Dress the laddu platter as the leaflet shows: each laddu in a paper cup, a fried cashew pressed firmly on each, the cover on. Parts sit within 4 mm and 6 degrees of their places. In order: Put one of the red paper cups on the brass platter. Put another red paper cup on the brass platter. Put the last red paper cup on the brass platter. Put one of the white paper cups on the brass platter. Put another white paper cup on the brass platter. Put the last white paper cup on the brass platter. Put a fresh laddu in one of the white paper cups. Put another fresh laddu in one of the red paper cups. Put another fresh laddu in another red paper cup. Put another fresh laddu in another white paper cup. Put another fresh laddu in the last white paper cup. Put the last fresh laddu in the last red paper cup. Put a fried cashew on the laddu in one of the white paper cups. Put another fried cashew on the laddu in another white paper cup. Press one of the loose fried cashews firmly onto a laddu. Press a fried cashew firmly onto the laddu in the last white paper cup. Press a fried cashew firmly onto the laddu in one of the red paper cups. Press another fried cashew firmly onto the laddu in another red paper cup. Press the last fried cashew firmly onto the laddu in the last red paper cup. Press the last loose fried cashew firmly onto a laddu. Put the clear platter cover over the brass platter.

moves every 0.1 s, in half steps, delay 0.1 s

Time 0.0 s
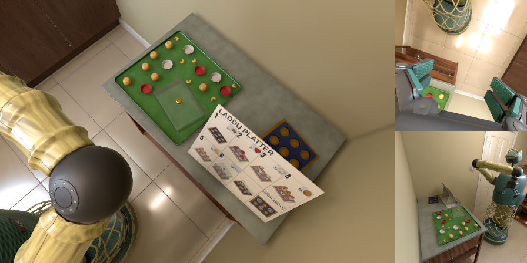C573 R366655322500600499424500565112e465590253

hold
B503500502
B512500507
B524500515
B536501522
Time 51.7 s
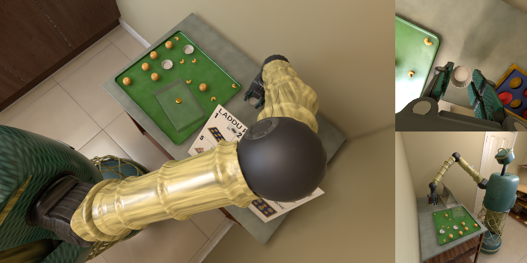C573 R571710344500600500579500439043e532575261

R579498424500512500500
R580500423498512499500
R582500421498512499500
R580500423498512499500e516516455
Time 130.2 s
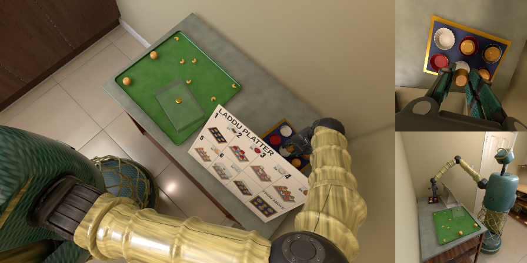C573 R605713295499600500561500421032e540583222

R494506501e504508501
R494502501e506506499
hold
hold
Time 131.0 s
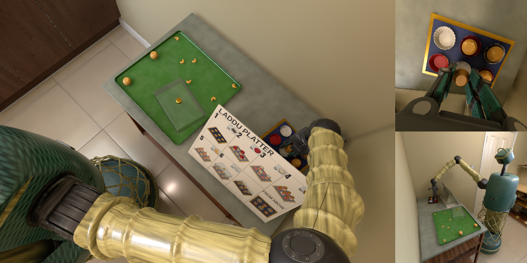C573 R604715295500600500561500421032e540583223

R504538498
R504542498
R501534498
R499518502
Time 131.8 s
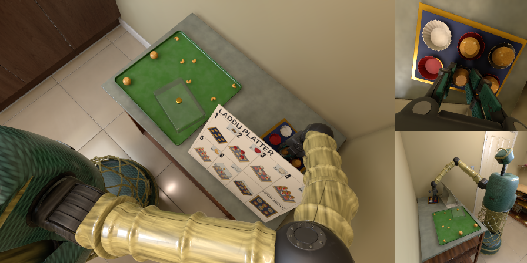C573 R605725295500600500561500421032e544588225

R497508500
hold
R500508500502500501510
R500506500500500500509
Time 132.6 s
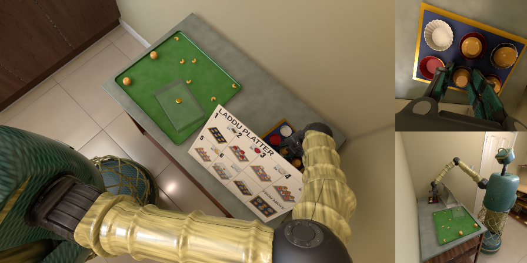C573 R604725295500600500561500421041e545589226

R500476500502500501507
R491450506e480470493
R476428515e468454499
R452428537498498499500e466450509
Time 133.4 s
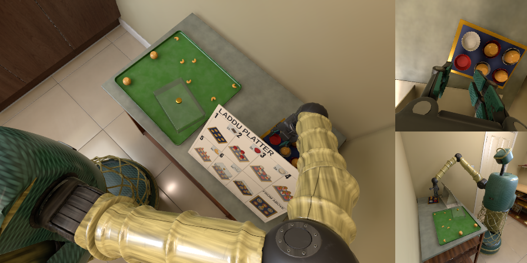C573 R589707307500600500567500425049e535575228

R410492573500468500500
R414500571502466501500
R420502567500464503500e502500531
R420506563500464503500e497498540
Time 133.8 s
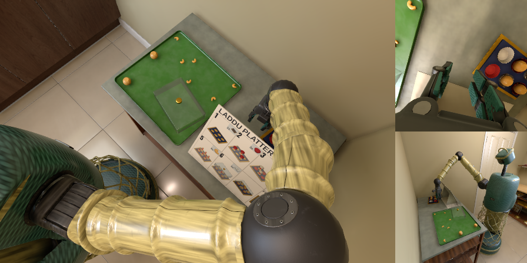C573 R569705323501600500582499443049e532571235

R416502569502466501500e495496544
R409498572502466501500e494496545
R407496570502466501500e493498550
R408498569502466501500
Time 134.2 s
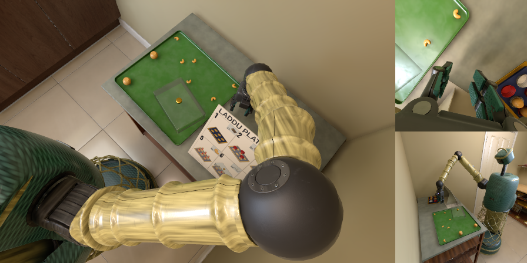C573 R551706337500600500594500467049e530570246

R416500569502466501500
R416502569502466501500
R410500570500466500500e486500562
R408496569500466500500e482500567
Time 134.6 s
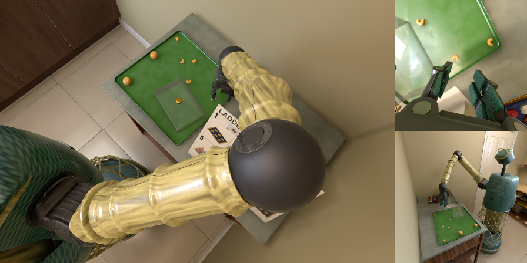C573 R532706352500600500600500491049e528570259

R410496570502464501500e482502567
R414500571502464501500e482506564
R414500571502466501500e481510566
R413500570502466501500e481510566
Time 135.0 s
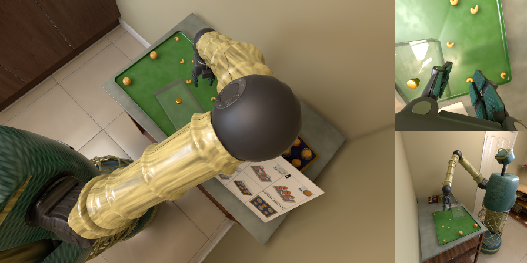C573 R511706369500600500598500521048e522570277

R410498570502466501500e477510568
R412498571502466501500e474514568
R413500570502466501500e474516568
R414500568502466501500e473518570
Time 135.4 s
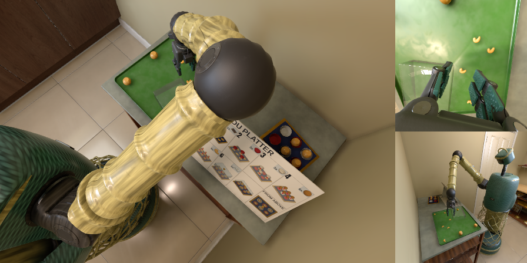C573 R494706382500600500591500542048e517572289

R413500570502466501500e470520570
R412504571502468501500e464524571
R413510570500472500500e460526573
R414518568500480500500e456526575
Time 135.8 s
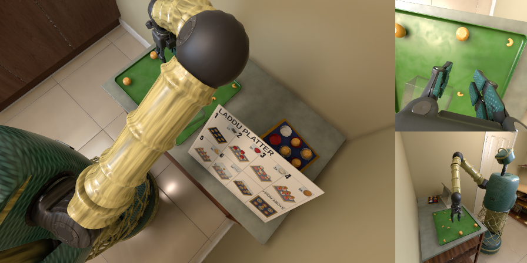C573 R475706397500600500578500563048e510575304

R420526563502488501500e456526572
R441536548
R464540531
R485536514
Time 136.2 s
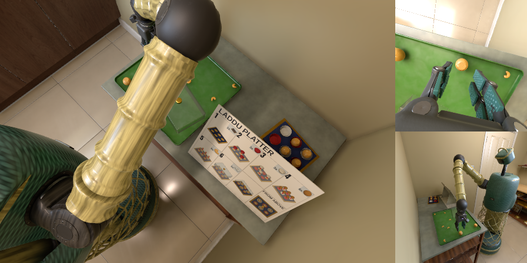C573 R460713409500600499572500569049e501581320

R498524503
R501514498
R501508498
R500504500
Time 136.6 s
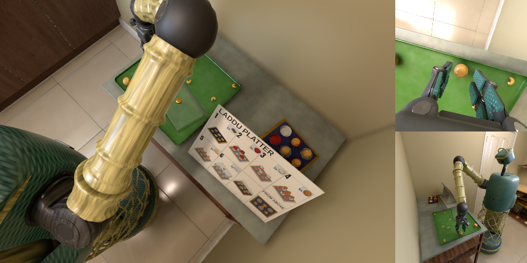C573 R459718409500600500572500569049e499585324

hold
hold
hold
R497508500
R496516502
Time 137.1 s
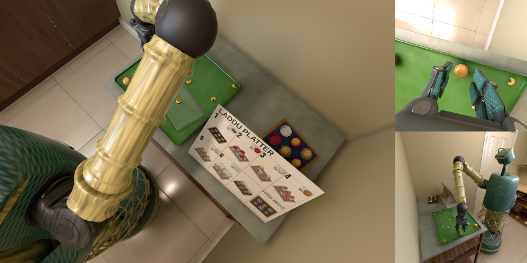C573 R459718409500600500572500569049e499585324

R496524502
R497528500
R498526499
R500518500
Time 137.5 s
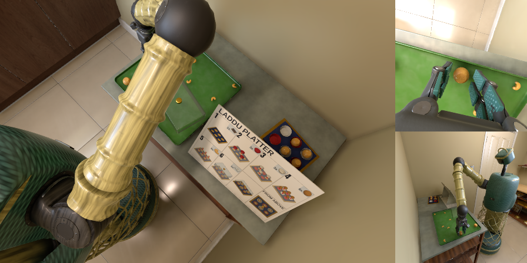C573 R458723410500600500572500569048e499588326

R500510500
R500506500
hold
hold
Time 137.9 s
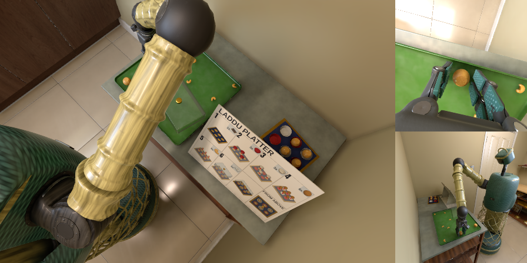C573 R458726410500600500572500569049e499589328

hold
R500498500500500500480
hold
hold
hold
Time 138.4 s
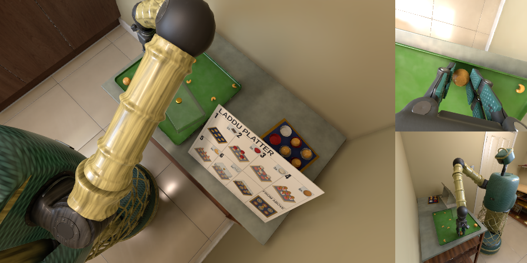C573 R458726410500600500572500569034e499589328

R498496499
R498486499500500500495e494488495
R500472500
R500460500
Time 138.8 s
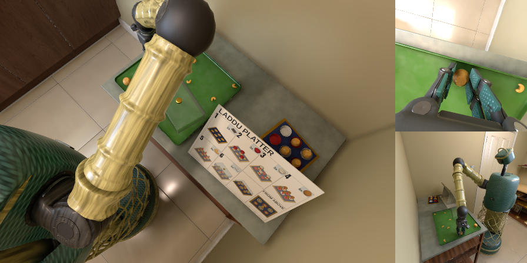C573 R458725410500600500572500569032e499588327

R500460500
R498468499
R497480500
R499490502
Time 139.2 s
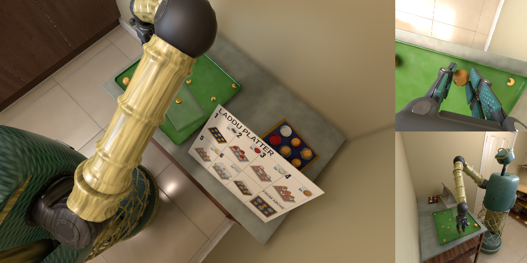C573 R458717410500600500572500569032e499585324

R500498500
hold
hold
Re480488503
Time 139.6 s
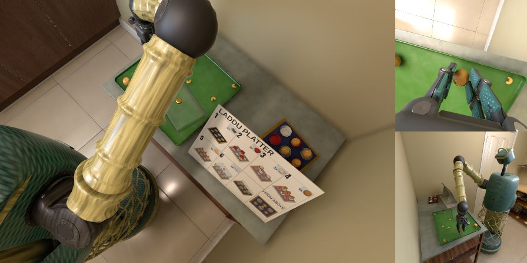C573 R458716410500600500572500569032e499584323

Re454470508
R497498500e438462509
Re433462510
Re432466511
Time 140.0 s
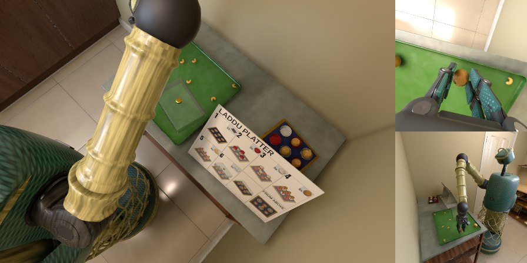C573 R458716410499600500572500569032e491579324

Re433468510
Re433474510
Re433478510
Re438482509
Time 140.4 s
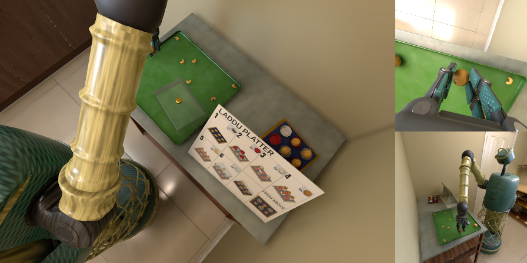C573 R458716410499600500573500569032e474571327

hold
hold
hold
R500488500e513496492
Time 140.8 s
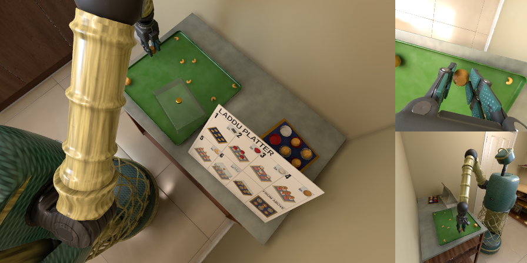C573 R458716410500600500573500569032e469570327

R502474497e532494481
R521462486e559492464
R546458472e587494448
R570464457e615502434
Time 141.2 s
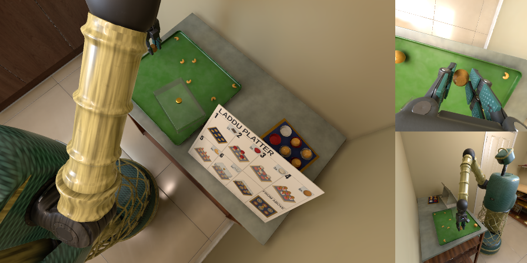C573 R461710408500600500572500569032e476569323

R585476446e614506428
R593486442500502500500e589500432
R592490444e564494435
R590494443498502499500e554496438
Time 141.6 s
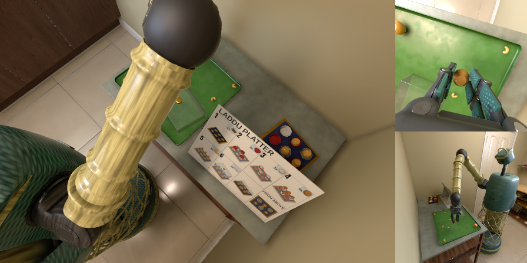C573 R479705397499600501573500568032e498569309

R592498441498502499500e551498438
R594500441e551500438
R595500444498502499500e548500439
R592500441498504499500e547504438
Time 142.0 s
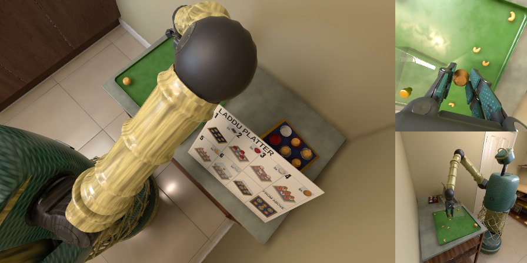C573 R499704384499600501574500568032e510568294

R592500441e544506435
R593498442e542508434
R593500442498502499500e541510436
R593500442e538510436
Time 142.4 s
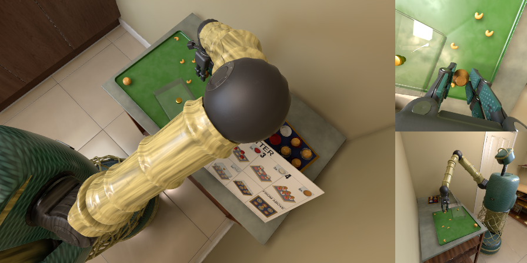C573 R520705372499600500575500566032e521570280

R592500444498502499500e537512438
R592498444501504498500e535514436
R590498443e532516437
R592500441498502499500e531520438
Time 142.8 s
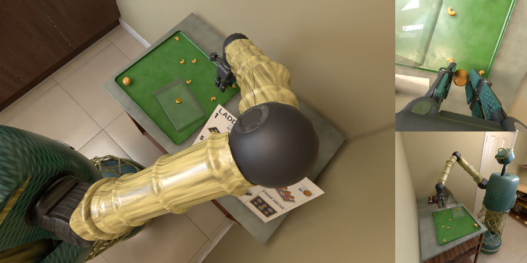C573 R542705358499600501576500564032e531574262

R592500444498502499500e529522442
R593500442498502499500e529524442
R593498442498502499500e526522442
R593498442e522524447
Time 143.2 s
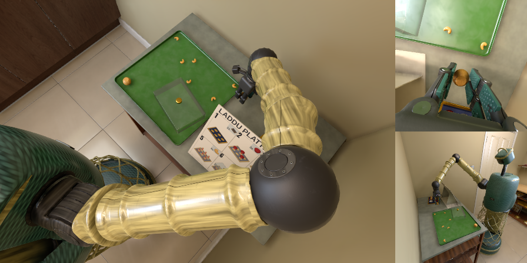C573 R560705347499600500577500564032e536578251

R592498444500502497500e520524450
R590500443500504497500e520526453
R592500444e519526454
R593504442498502499500e520530460
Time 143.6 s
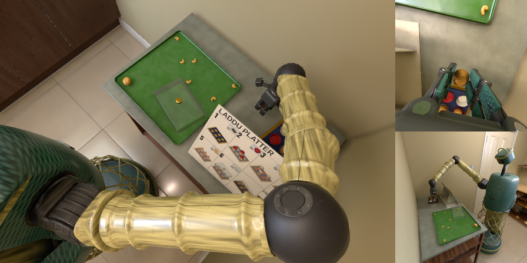C573 R580705334500600501579500562032e542584239

R592506444498502499500e520534463
R588510446e520534467
R584516448e518534476
R566526459
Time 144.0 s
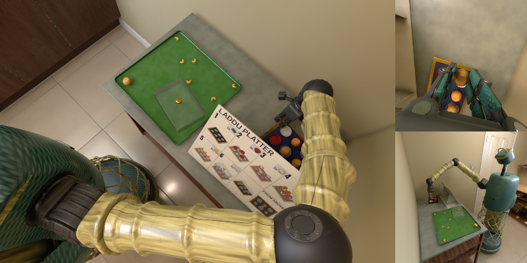C573 R602708321499600500579500561032e547593229

R541532476
R517528490
R504520498
R496510502
